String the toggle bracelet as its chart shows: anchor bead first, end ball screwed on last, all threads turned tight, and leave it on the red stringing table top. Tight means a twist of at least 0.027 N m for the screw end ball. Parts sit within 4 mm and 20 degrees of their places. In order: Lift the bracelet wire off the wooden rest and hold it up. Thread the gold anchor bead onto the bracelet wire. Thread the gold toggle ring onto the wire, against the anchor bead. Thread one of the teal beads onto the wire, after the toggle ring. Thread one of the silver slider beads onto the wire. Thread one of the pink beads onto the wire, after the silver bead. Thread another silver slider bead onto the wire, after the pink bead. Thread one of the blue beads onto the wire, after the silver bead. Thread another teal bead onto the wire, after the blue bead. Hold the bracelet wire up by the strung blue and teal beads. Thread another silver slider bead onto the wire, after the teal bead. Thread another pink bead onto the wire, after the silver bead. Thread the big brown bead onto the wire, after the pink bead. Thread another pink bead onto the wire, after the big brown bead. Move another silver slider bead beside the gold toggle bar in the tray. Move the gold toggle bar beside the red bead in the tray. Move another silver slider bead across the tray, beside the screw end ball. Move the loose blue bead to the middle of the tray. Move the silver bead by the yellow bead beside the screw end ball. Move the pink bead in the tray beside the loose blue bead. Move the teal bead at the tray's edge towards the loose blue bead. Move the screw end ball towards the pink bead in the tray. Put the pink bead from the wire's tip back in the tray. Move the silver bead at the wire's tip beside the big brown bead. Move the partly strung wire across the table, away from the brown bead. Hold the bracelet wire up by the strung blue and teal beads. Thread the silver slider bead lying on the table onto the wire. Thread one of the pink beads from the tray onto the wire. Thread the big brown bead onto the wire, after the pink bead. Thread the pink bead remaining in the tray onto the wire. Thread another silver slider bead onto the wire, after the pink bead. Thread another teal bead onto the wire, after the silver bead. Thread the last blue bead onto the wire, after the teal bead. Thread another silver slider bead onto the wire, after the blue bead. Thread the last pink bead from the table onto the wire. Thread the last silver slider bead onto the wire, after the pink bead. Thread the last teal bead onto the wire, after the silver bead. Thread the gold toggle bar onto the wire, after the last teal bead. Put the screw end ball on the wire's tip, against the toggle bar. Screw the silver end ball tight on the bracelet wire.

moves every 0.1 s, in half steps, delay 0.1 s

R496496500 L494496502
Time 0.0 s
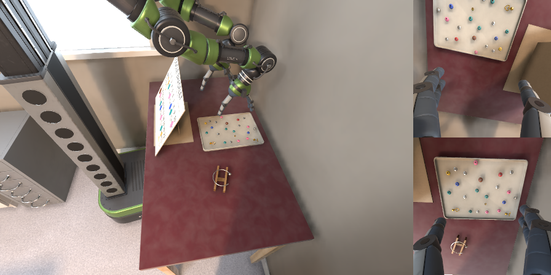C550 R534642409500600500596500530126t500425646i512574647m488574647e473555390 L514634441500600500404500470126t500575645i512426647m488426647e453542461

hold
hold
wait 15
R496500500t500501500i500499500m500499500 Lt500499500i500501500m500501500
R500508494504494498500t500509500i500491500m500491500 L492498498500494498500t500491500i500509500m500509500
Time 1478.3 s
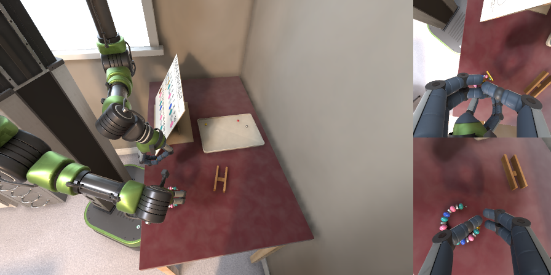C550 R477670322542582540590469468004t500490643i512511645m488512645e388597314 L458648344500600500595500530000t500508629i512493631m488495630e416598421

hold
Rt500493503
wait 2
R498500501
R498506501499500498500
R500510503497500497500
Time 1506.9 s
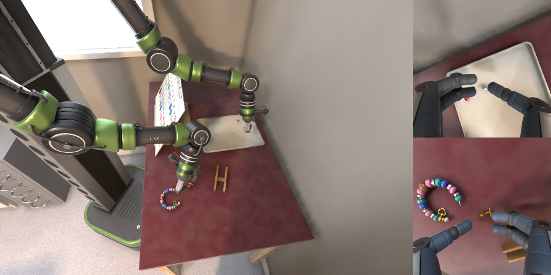C550 R485675336501600495549504587030t500476630i512523630m488523630e417589329 L557669414530592525481532407017t500518629i512484630m488484630e460587419

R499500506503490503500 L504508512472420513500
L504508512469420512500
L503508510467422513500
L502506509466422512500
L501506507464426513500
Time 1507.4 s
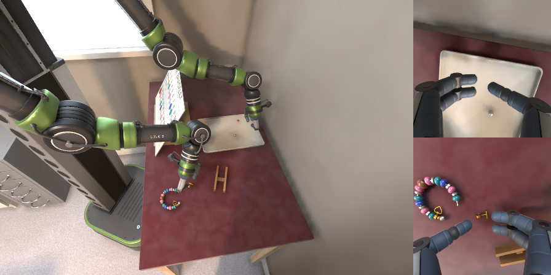C550 R486675338499600497543504590030t500476630i512523630m488523630e417588330 L558671416512598519526515405017t500518629i512484630m488484630e465584421

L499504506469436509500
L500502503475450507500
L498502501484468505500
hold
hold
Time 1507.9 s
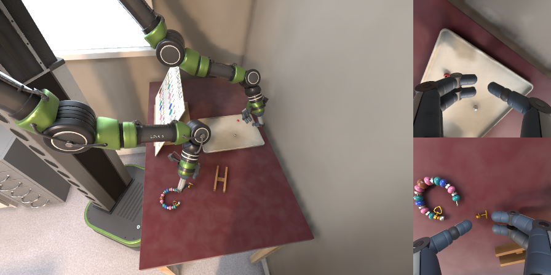C550 R486675338499600497543503590030t500476630i512523630m488523630e417588330 L558672417500600501562501422017t500518629i512484630m488484630e467583424

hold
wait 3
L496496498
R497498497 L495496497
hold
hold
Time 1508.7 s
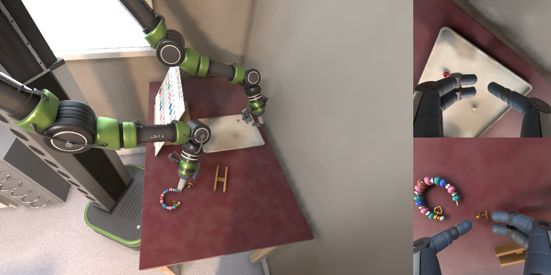C550 R486675338499600497543503590030t500476630i512523630m488523630e417588330 L558672417500600500563500423017t500518629i512484630m488484630e467583424

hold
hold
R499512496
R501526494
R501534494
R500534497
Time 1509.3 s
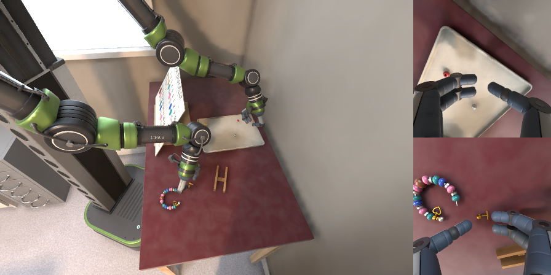C550 R486677337499600497543504590030t500476630i512523630m488523630e418588330 L558672417500600500563500423017t500518629i512484630m488484630e467583424

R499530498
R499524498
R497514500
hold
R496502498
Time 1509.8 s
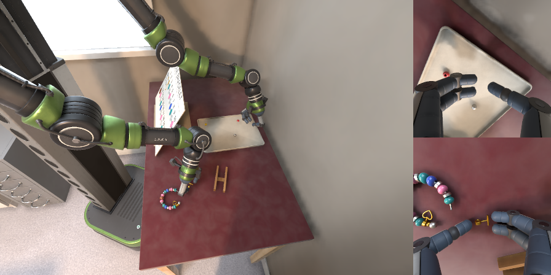C550 R486683337499600497543504590030t500476630i512523630m488523630e422586331 L558672417500600500563500423017t500518629i512484630m488484630e467583424

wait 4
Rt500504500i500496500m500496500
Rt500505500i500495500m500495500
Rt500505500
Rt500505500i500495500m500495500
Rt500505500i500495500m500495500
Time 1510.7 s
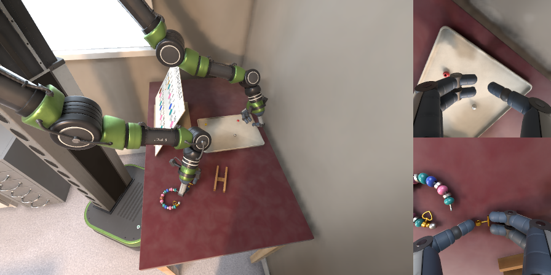C550 R486683337499600497543504590022t500480629i512519630m488519630e422586331 L558672417500600500563500423017t500518629i512484630m488484630e467583424

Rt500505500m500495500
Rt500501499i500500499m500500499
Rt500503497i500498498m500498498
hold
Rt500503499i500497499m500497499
